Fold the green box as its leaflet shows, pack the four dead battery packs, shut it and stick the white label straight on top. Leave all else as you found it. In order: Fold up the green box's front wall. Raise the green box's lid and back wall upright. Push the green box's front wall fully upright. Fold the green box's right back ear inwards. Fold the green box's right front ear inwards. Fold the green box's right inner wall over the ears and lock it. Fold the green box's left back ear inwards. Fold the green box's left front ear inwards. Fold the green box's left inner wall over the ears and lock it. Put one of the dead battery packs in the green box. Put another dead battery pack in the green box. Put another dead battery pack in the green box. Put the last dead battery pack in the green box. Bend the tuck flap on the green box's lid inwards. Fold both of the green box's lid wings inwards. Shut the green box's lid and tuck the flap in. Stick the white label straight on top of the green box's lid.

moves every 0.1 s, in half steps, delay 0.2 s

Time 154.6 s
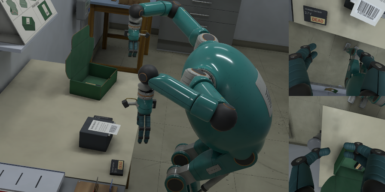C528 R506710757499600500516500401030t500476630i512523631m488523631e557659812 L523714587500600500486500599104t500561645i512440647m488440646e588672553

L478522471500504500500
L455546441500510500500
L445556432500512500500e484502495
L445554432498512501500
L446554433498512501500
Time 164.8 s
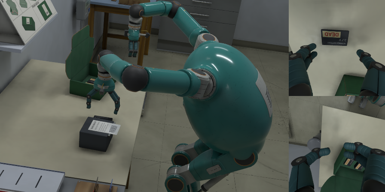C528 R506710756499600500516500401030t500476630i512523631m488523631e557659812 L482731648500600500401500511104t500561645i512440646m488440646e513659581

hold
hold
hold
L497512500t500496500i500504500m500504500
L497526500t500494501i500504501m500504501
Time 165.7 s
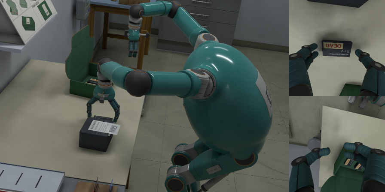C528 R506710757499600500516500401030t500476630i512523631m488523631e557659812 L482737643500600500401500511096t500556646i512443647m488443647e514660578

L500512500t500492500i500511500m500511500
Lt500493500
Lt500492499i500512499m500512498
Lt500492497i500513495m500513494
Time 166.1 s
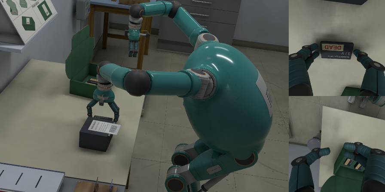C528 R506710757499600500516500401030t500476630i512523631m488523631e557659812 L482740644500600500401500511090t500553646i512445647m488446647e514661579

L499510498t500493496i500513492m500512491
L499506498t500499501i500502502m500503502
L499496498t500492502i500503504m500506504
L500488500t500484502i500507505m500509506
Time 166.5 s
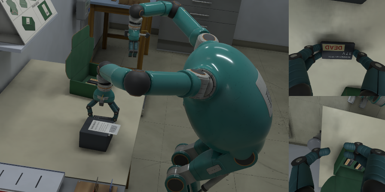C528 R506710757499600500516500401030t500476630i512523631m488523631e557659812 L482740644500600500401500511078t500550643i512455643m488455642e514661579

L502476499t500483501i500509502m500512502
L500464500t500480499i500515499m500518496
L500472500i500516498
hold
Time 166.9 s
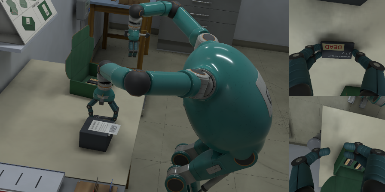C528 R506710757499600500516500401030t500476630i512523631m488523631e557659812 L482738643500600500401500511077t500548645i512453646m488454646e514661578

Lt500482498m500517497
Li500514499m500516498
L499496508
L492476539500502500500
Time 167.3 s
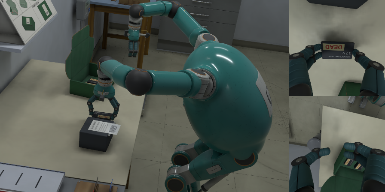C528 R506710757499600500516500401030t500476630i512523631m488523631e557659812 L482734643500600500401500511076t500549646i512455646m488455644e515660578

L485454575500506500500
L482446597500508500500e451474578
L482452605500508500500e453472589
L481454606500508500500
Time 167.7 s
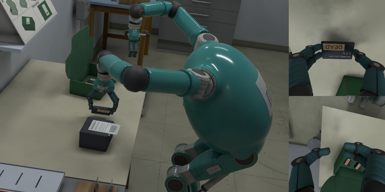C528 R506710756499600500516500401030t500476630i512523631m488523631e557659812 L480729652500600500401500513077t500549645i512455646m488456644e510658584

L479456607500508500500
L480466611500508500500
L481478613500508500500
L484490613501508502500
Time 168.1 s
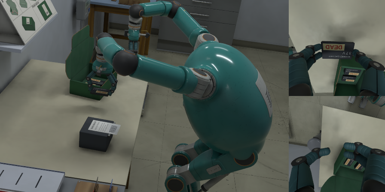C528 R506710757499600500516500401030t500476630i512523631m488523631e557659812 L476719675500600500402500519077t500549645i512455646m488455644e501653605

L485496615501506502500e488500613
L485500618501504502500
L485500618
L488506613501502502500
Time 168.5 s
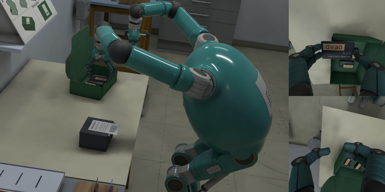C528 R506710756499600500516500401030t500476630i512523631m488523631e557659812 L473716700501600500403501524077t500549645i512455646m488456644e496653630

L488516603
L483544573
L480574543
L483582518
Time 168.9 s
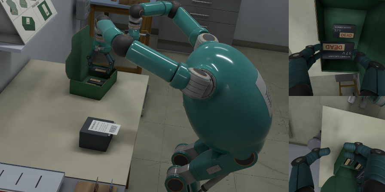C528 R506710757499600500516500401030t500476630i512523631m488523631e557659812 L470718725501600500403501526077t500549645i512455646m488456644e498658656

L489572506
L494544499
L499522498t500486499i500510499m500512499
L499510498t500495500i500503500m500504500
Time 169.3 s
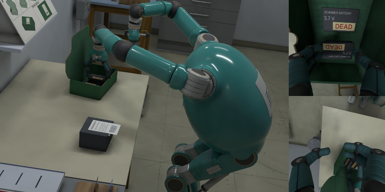C528 R506710757499600500516500401030t500476630i512523631m488523631e557659812 L467734731501600500403501526077t500549645i512455646m488456644e498668664

L500504500t500501500i500499501m500499501
Lt500502500i500498501m500498502
Lt500503500i500497501m500497502
Lt500504500i500496500m500496501
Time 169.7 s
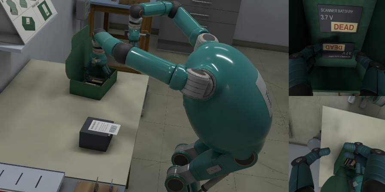C528 R506710757499600500516500401030t500476630i512523631m488523631e557659812 L466737731500600500403500526079t500550645i512454646m488455645e498670664

Li500495500m500495501
L500496500t500501500i500497500
L500486500t500499500m500498500
L504446499
L510412497
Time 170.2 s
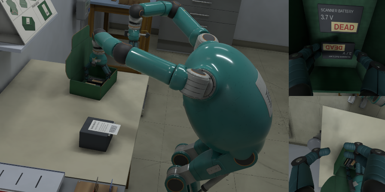C528 R506710757499600500516500401030t500476630i512523631m488523631e557659812 L467736731500600500403500526088t500554645i512449647m488448647e498669664

L515410496t500499500
L515430496
L509464498
L502488499
